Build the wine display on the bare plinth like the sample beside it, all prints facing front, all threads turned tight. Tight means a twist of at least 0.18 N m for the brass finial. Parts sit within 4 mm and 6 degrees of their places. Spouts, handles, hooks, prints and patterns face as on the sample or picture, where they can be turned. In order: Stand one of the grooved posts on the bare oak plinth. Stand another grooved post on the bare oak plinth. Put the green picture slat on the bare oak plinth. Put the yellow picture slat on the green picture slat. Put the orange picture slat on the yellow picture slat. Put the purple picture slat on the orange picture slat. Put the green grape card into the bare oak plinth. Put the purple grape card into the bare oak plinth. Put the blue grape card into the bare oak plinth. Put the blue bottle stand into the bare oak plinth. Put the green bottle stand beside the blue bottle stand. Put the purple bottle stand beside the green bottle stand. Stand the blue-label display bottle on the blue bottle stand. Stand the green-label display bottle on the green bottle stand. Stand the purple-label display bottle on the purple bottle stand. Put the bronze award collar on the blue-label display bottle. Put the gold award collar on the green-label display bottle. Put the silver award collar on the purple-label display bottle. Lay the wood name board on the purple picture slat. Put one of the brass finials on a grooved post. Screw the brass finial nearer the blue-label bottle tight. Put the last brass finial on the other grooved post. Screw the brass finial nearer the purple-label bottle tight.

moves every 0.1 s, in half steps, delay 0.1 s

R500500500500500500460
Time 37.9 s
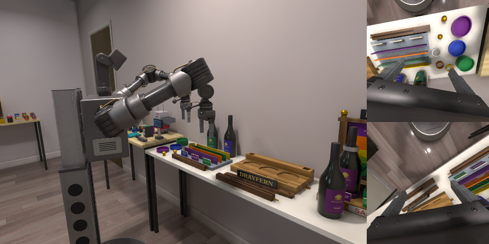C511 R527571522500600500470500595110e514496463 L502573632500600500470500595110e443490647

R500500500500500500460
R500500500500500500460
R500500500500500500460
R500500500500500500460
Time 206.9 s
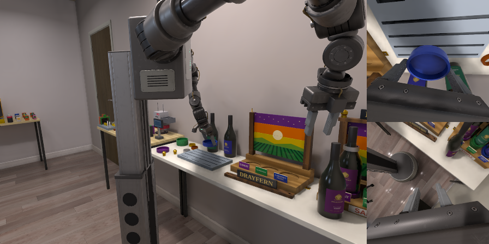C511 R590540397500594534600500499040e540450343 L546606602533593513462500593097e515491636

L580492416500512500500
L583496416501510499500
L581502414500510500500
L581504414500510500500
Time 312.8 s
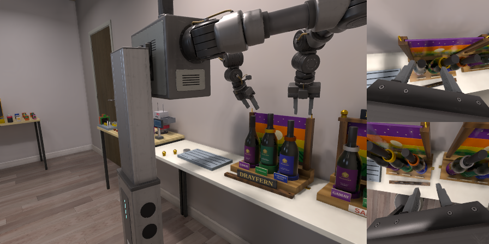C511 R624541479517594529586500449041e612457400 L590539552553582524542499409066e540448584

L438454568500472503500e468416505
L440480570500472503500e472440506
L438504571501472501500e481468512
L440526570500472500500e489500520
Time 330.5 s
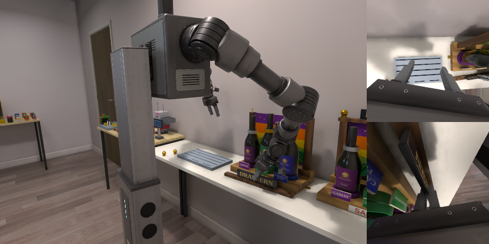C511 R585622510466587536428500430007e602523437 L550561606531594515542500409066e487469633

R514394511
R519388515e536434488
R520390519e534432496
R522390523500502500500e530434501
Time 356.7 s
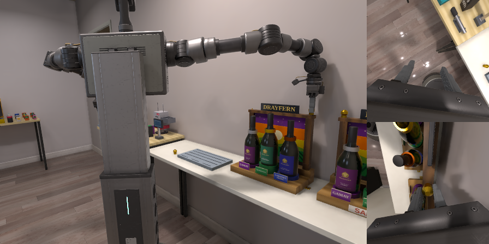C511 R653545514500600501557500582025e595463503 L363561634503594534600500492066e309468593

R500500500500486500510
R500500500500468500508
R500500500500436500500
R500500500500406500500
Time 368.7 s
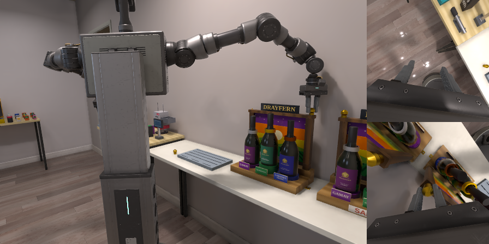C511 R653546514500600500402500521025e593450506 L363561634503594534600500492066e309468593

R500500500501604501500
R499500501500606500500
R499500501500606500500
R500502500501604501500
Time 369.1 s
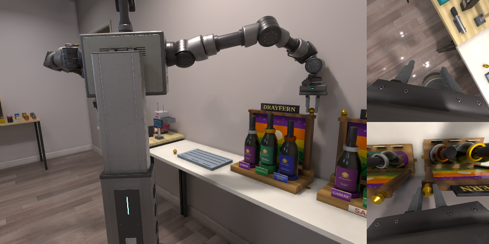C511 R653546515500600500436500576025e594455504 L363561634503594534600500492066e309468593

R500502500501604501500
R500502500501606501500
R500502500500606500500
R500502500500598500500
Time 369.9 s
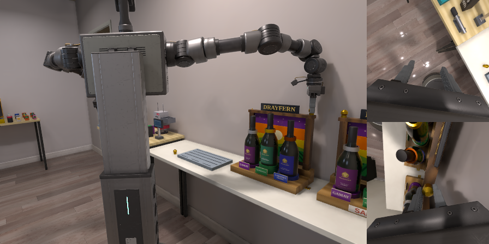C511 R653546514500600500542500591025e595462503 L363561634503594534600500492066e309468593

R500500500500484500510
R500500500500466500508
R500500500500436500500
R500500500500412500500
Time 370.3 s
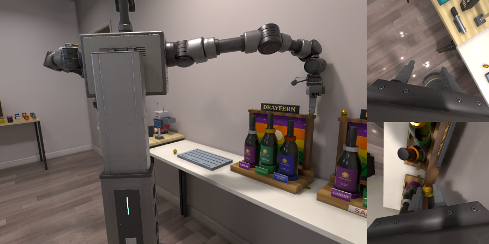C511 R653546514500600500527500596035e594461503 L363561634503594534600500492066e309468593

R499500499500398500500
R499500499500396500500
R500498500500396500500
R499498501501394499500
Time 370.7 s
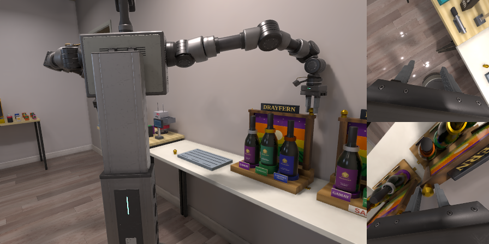C511 R653546514500600500448500586033e594456504 L363561634503594534600500492066e309468593

R499500501501394499500
R500500500500396500500
R501500499500396500500
R500500500500394500500
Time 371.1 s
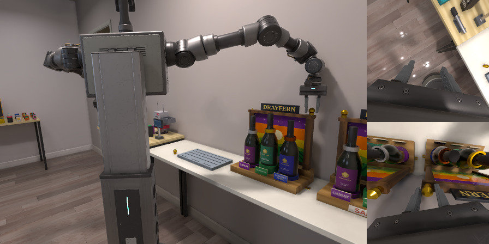C511 R653546514500600500407500536033e593451506 L363561634503594534600500492066e309468593

R500498500500394500500
R499498501500396500500
R500500500501396499500
R499500499501396499500
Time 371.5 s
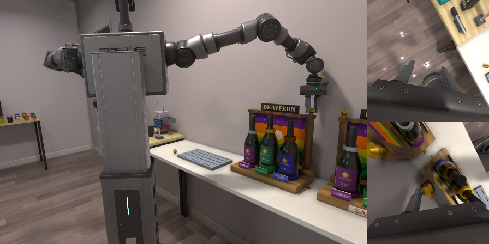C511 R653546515500600500412500453033e593447508 L363561634502594534600500492066e309468593

R499500499500396500500
R500498500500404500500
R500500500500438500500
R500500500501474499500
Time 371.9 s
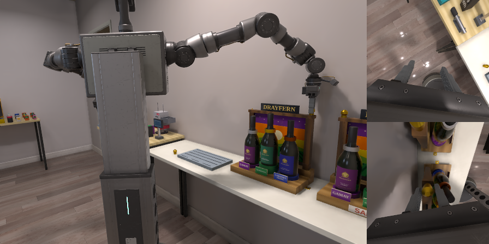C511 R653546514500600500455500411033e592444512 L363561634503594534600500492066e309468593

R500500500
hold
hold
hold
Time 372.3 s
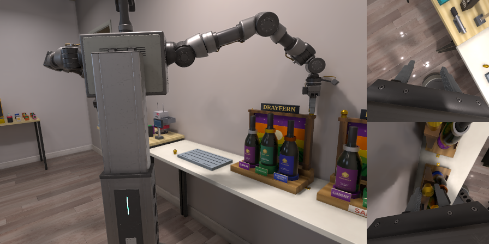C511 R653546514500600501459501409033e592444511 L363561634503594534600500492066e309468593

R500500500500514500492
R500500500499532501500
R500500500500562500492
R500500500500590500500
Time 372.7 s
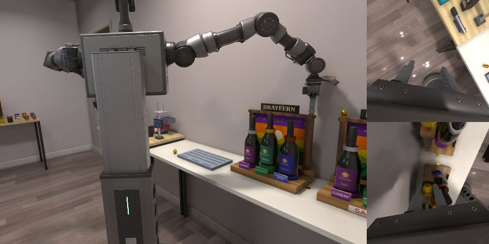C511 R653546515500600500446500416026e592445510 L363561634503594534600500492066e309468593

R500500500500602500492
R500500500500604500500
R500500500500606500500
R500500500500606500500
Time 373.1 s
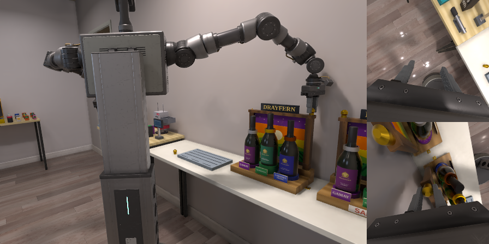C511 R653546515500600500404500473026e593448507 L363561634503594534600500492066e309468593

R500500500500604500500
R500500500501606501500
R500500500501606501500
R500500500501604501500
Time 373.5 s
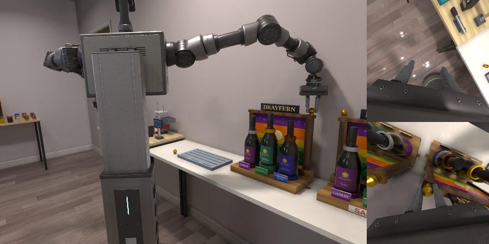C511 R653546514500600500412500547026e594453504 L363561634503594534600500492066e309468593

R500500500501604501500
R500500500501604501500
R497500500500606500500
R497500500500606500500
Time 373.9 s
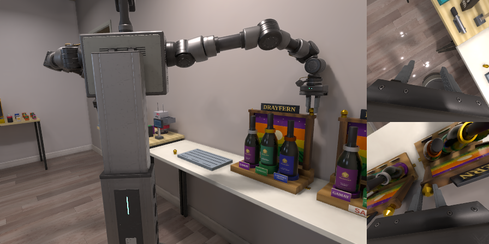C511 R654546514500600500468500595026e594458503 L363561634503594534600500492066e309468593

R499502499501604501500
R500502500501598501500
R500502500501562501500
hold
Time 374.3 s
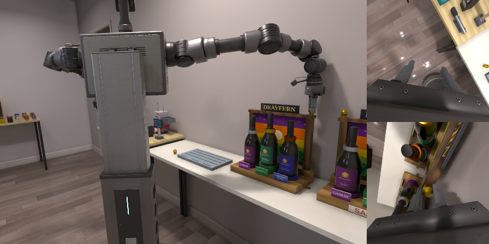C511 R653546514500600500538500592026e595463503 L363561634503594534600500492066e309468593

hold
R499500501500500500500
hold
hold
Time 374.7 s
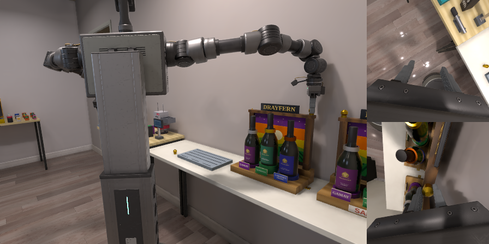C511 R653546514500600500542500591026e595463503 L363561634503594534600500492066e309468593

R500500500501486501510
R500500500501468501508
R500500500500436500500
R500500500501410499500
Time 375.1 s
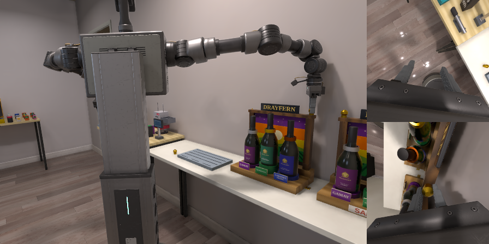C511 R653546515499600500528500596035e595461504 L363561634503594534600500492066e309468593

R499500499500398500500
R499498499500396500500e496468502
R500498500500394500500
R500500500500394500500
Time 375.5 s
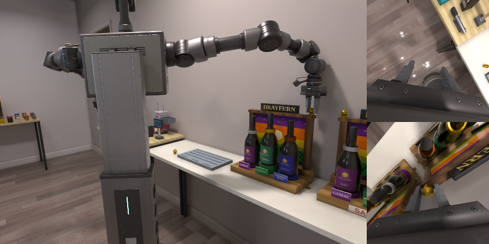C511 R653546514500600500448500585034e594456504 L363561634503594534600500492066e309467593

R499500501501396499500
R500500500501396499500
R501498499500396500500
R500500500500396500500
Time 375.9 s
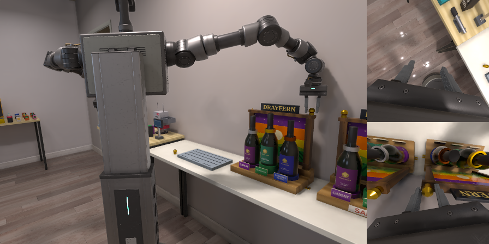C511 R653546514500600500406500535034e593451506 L363561634502594534600500492066e309468593

R499500501500396500500
R499500501500394500500
R500498500501396499500
R500500497501394499500
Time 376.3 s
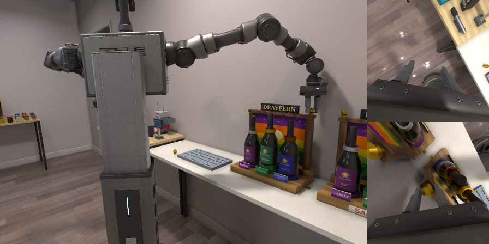C511 R653546515500600500408499462034e593447509 L363561634502594534600500492066e309468593

R500500497500394500500
R500500500500402500500
R500498503501438499500
hold
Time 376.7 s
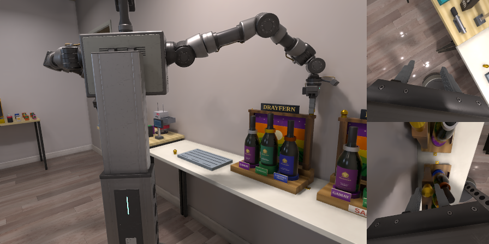C511 R653546515500600500458500409034e593444512 L363561634502594534600500492066e309468593

hold
R500500497
R500500497500502500492
R500500500500514500500
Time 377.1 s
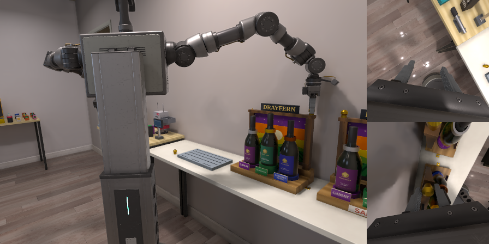C511 R653546514500600501459501409034e592444512 L363561634503594534600500492066e309468593

R500500500500532500500
R500500500500562500492
R500500500500588500500
R500502500499602501492
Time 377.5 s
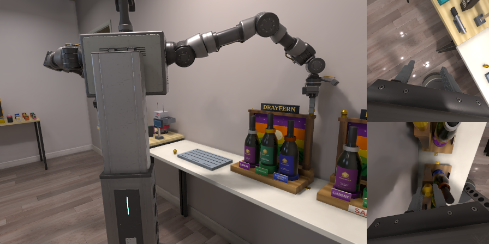C511 R653546514500600500433501426026e593445509 L363561634503594534600500492066e309468593

R500502500499606501500
R500502500500606500500
R500502500500606500500
R500502500501604501500
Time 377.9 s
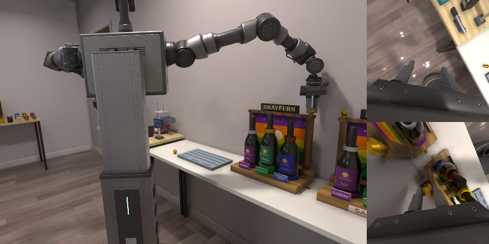C511 R653546514500600500400500501026e593449506 L363561634503594534600500492066e309468593

R500502500501606501500
R500502500501604501500
R500502500501604501500
R500502500501604501500
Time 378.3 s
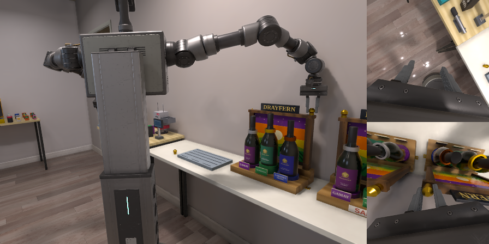C511 R653546514500600500422500563026e594454504 L363561634503594534600500492066e309468593

R499502501501606501500
R499502501501604501500
R500502500501604501500
R500502500501604501500
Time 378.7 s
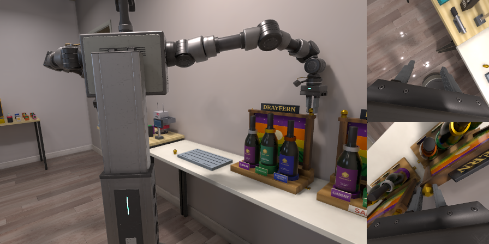C511 R653546514500600500486500599026e594459503 L363561634503594534600500492066e309468593

R500502500501598501500
R500502500501564501500
hold
hold
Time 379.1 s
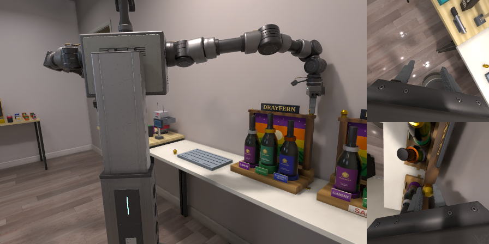C511 R653546514500600500542500591026e595463503 L363561634503594534600500492066e309468593

hold
R499502501500486500510
R499500501500468500508
R501500501500436500500
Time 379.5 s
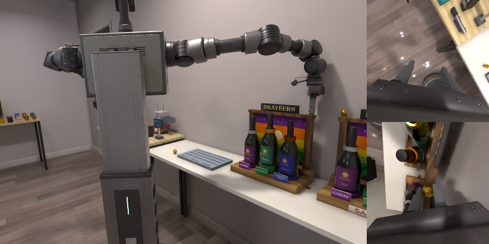C511 R653546514500600500537500593035e595462503 L363561634503594534600500492066e309468593

R501500501503410500500
R500500500501396499500
R499498499500394500500
R499498499500394500500
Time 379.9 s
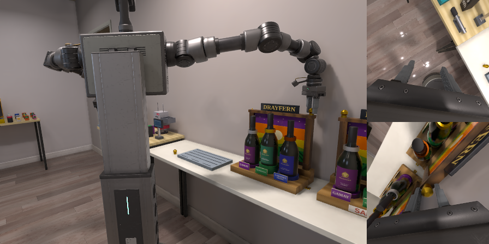C511 R653547515500600500474500597034e594458503 L363561634502594534600500492066e309468593

R500500500500396500500
R500500500500396500500
R500500500500396500500
R500500500501394499500
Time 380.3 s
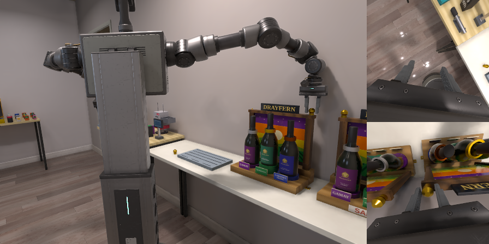C511 R653547514499600500410499544034e594453505 L363561634502594534600500492066e309468593

R500498500501396499500
R500498500500396500500
R500500500500396500500
R500500500501396499500
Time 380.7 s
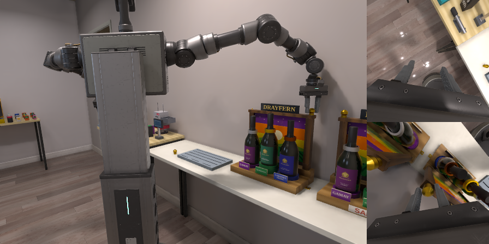C511 R653546515499600500405499470034e593449508 L363561634503594534600500492066e309468593

R500500500501396499500
R499500499500396500500
R499500499500402500500
R500498500501436499500
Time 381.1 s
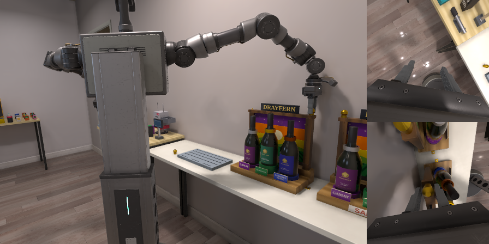C511 R653547514499600500443500418034e593445511 L363561634502594534600500492066e309468593

hold
hold
hold
R500498500500514500492
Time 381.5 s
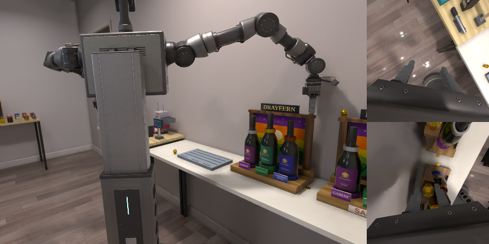C511 R653546515500600501459501409034e593445511 L363561634503594534600500492066e309468593

R500498500500532500500
R500498500500562500500
R500500500500588500492
R500500500499604501500
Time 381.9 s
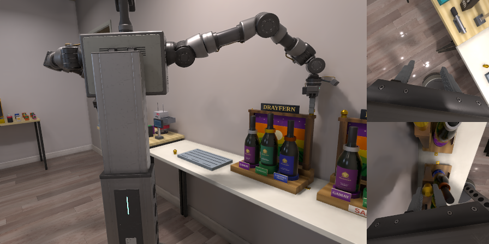C511 R653546515500600501433500426026e593446509 L363561634503594534600500492066e309468593

R500500500499606501492
R500500500500606500500
R499500499500604500500
R499500499500604500500
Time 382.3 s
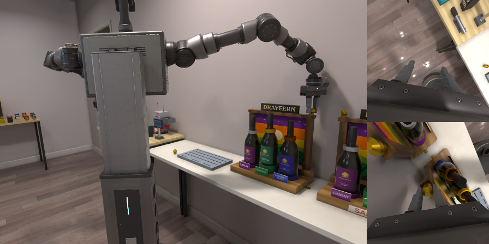C511 R653546515500600500400500493025e593450506 L363561634503594534600500492066e309468593

R500500500501604501500
R500500500501604501500
R500500500501604501500
R499500501501604501500
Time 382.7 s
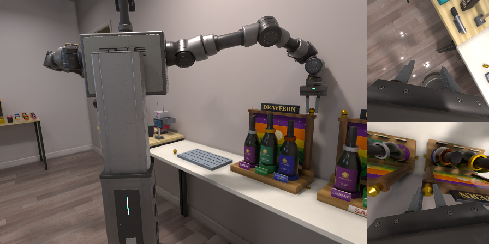C511 R653546514500600500422500563025e594455504 L363561634503594534600500492066e309468593

R499500501501606501500
R499500501501604501500
R499500501501604501500
R499500501501604501500
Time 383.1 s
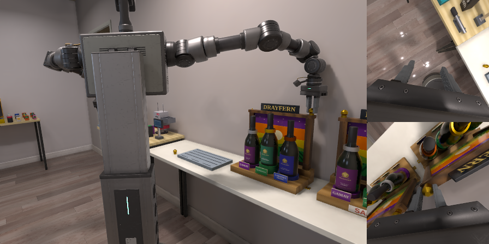C511 R653546514500600500495500600025e594460503 L363561634503594534600500492066e309468593

R500500500501600501500
R500500500501562501500
R497500500503524500500
R497500500
